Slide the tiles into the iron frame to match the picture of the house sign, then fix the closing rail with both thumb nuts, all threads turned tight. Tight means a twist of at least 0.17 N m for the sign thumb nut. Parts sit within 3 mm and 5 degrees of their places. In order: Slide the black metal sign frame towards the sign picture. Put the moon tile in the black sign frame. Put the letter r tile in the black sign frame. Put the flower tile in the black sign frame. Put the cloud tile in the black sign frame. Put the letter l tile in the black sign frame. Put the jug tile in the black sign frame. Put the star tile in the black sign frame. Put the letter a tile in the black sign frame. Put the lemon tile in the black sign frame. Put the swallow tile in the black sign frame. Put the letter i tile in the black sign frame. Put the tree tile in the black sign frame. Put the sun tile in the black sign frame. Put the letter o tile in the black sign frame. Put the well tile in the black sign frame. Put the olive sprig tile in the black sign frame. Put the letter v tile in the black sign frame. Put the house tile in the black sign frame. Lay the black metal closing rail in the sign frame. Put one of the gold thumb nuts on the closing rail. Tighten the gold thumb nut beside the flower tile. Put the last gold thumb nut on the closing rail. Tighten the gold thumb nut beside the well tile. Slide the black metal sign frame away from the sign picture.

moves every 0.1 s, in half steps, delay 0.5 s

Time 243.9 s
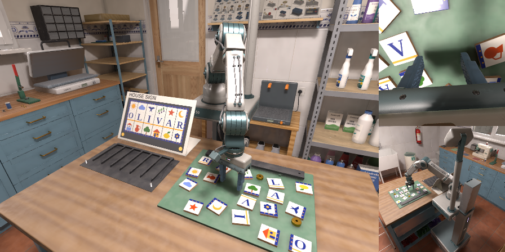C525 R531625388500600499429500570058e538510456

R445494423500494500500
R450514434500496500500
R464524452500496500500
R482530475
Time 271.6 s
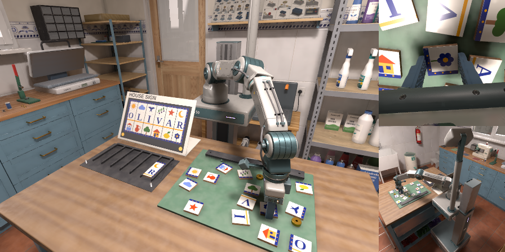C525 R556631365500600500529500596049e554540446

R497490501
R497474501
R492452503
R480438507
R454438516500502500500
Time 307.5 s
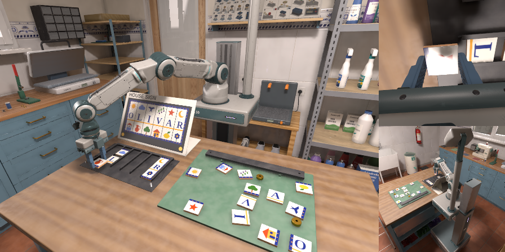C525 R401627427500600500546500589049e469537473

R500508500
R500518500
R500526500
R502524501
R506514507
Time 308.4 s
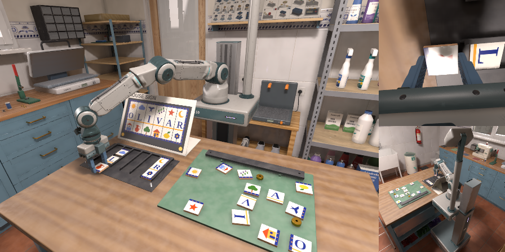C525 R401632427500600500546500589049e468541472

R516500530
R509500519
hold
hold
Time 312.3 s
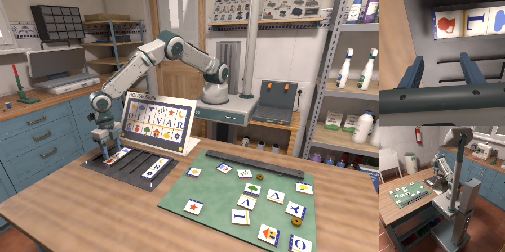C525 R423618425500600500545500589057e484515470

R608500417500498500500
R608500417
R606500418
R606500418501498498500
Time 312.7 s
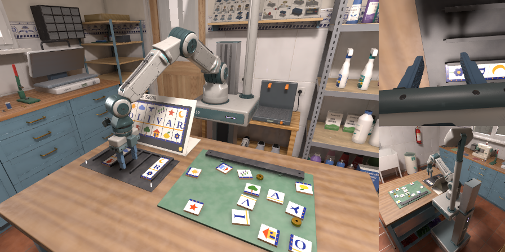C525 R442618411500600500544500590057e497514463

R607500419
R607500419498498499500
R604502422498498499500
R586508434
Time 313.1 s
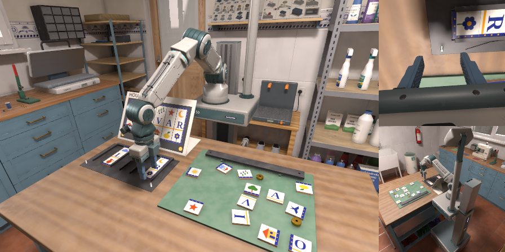C525 R467618393500600500543500590057e510516456

R565518449
R538526470
R519530486
R506524496
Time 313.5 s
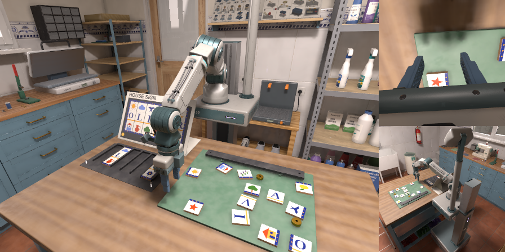C525 R486618379500600500542500591057e520524451

R501514498
R500506500
hold
hold
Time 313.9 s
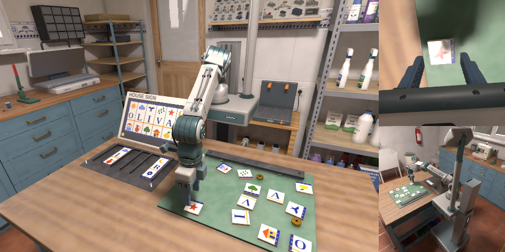C525 R498622370500600500542500591057e524532447

hold
R499508502
R499516502
R499524502
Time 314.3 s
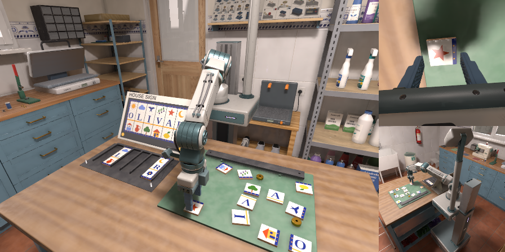C525 R498624369500600500542500591057e524533447

R500524500
R499522502
R499520502
hold
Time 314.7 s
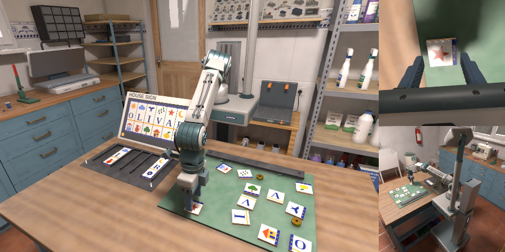C525 R498627370500600500542500591057e524534447

hold
hold
R500500500
hold
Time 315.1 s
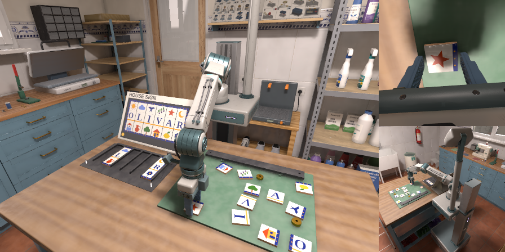C525 R498630370500600500542500591057e524536446

R500500500500500500460
R500498500500500500460
R500500500500500500460
R500500500500500500490
R500500500500500500490
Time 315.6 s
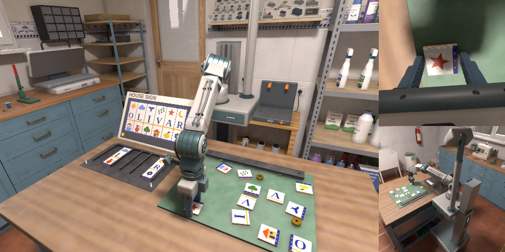C525 R498631370500600500542500591057e523537446

R500500500500500500490
hold
hold
R500490500
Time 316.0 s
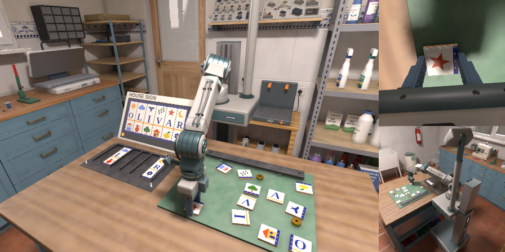C525 R498631370500600500542500591049e523537446

R500474500
R491452505
R481438514
R458440528
R432460543
R406480558502502501500
R391494569
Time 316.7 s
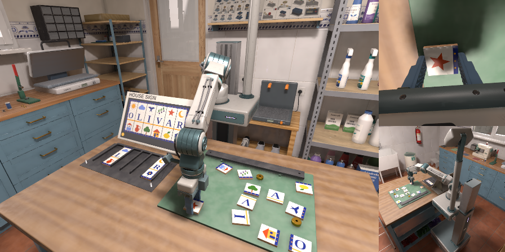C525 R498627370500600500542500591049e524534447

R387498574500504500500
R384498575
R384498575
R384500575502502501500
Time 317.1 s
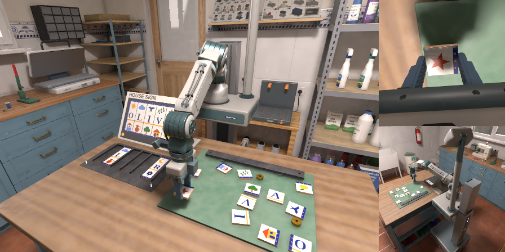C525 R482618379500600500542500591049e518524451

R389502573
R394502568500504500500
R414512555
R441530538499502502500
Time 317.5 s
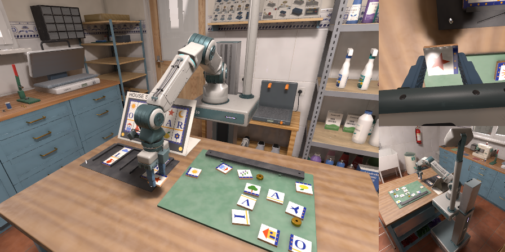C525 R462618392500600500544500590049e506519456

R470542520
R488542508
R497530503
R499520502
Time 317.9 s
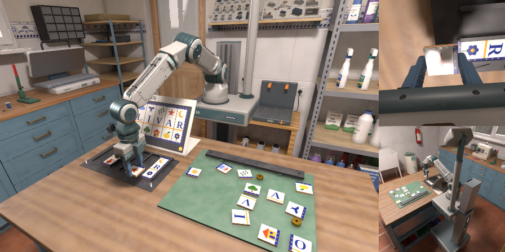C525 R440619407501600500546500589049e494519462

R500510500
hold
hold
hold
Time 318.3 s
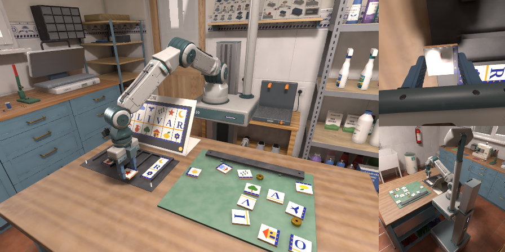C525 R437627408500600500546500589049e491523461

R500510500
R500520500
R498526499
R500522500
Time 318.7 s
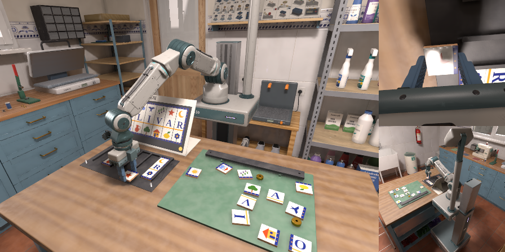C525 R437628408500600500546500589049e491524461

R503514508
R510506517
R514502528
R520502536
R526502548
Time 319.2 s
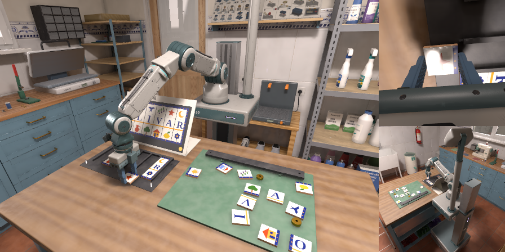C525 R437632408500600500546500589049e490527460

R529502555
R527502550
R519502538
R510502522
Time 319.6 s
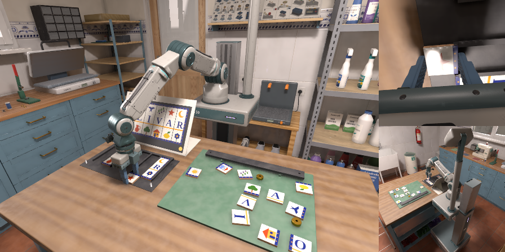C525 R439633412500600500546500589049e491523462

hold
hold
hold
R498502499500500500510
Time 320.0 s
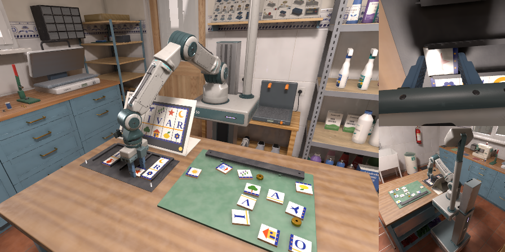C525 R444633422500600500546501589049e493515465

R498502499500500500508
hold
hold
hold
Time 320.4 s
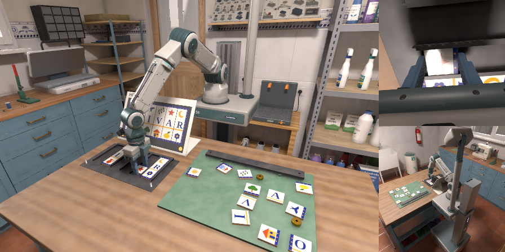C525 R445633423500600500546500589049e493514465

hold
hold
hold
R500490500
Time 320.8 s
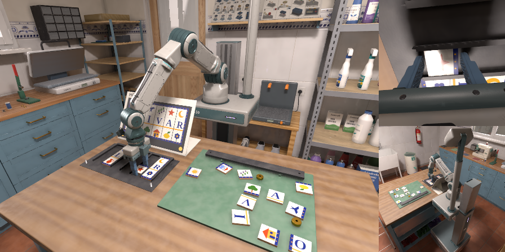C525 R445633423500600500546500589057e493514465

R500474500
R505452498
R515432495
R536432487
R562450476
R591476464
R612490456
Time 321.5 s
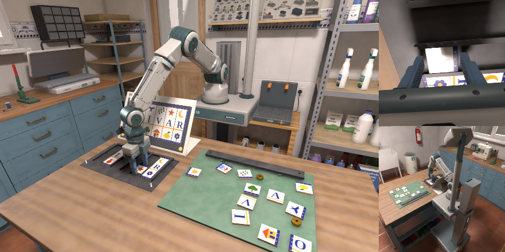C525 R445628423500600500546500589057e494511466

R624498452
R628500452500502500500
R629500450
R628500452
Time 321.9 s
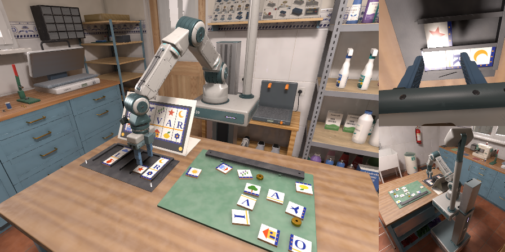C525 R459618418500600500546500589057e504503467

R627500451
R627500451501502498500
R627500451
R628500452
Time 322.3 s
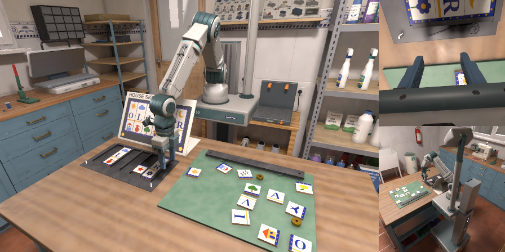C525 R482618410500600500546500589057e519501464

R628500452
R628500452
R626500453
R627500451
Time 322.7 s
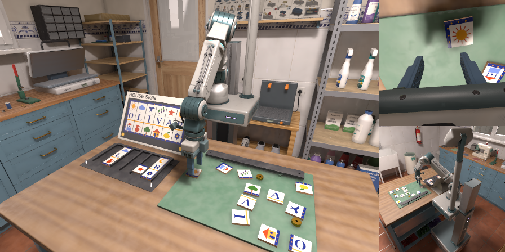C525 R507618400500600500547500588057e534502461

R626500453500502500500
R627500451
R614504456
R593512465
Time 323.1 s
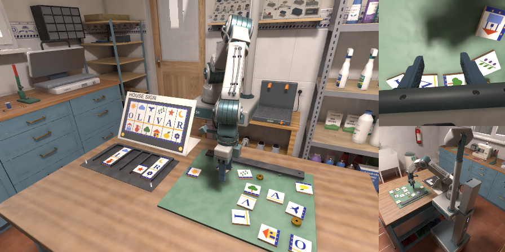C525 R536618390500600500547500588057e548506459

R561522478
R533530488
R513528495
R503520499
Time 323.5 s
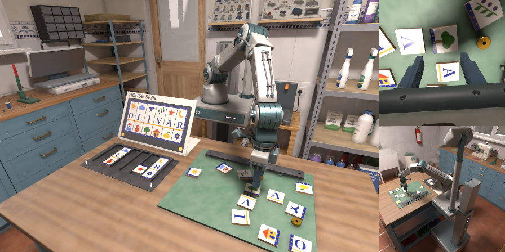C525 R558618381500600500548500588057e560515457

R500510500
hold
R500500500
hold
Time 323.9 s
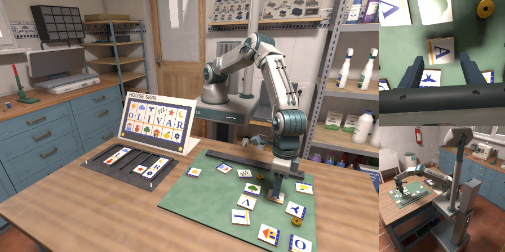C525 R567623378500600501548500588057e564522455

hold
R498508499
R498518499
R498526499
R498524499
R497522501
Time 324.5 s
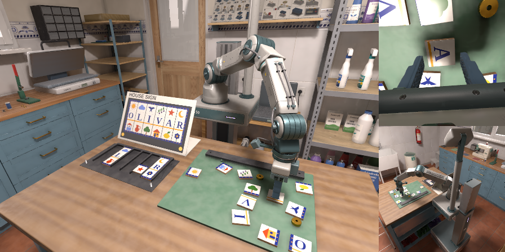C525 R567624378500600500548500588057e564523455

R497518501
R500510500
hold
R500500500
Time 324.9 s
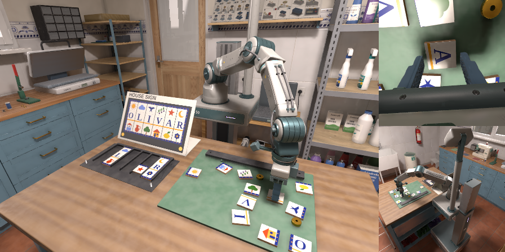C525 R566629378500600500548500588057e564525453

hold
hold
R500500500500500500460
R500500500500500500460
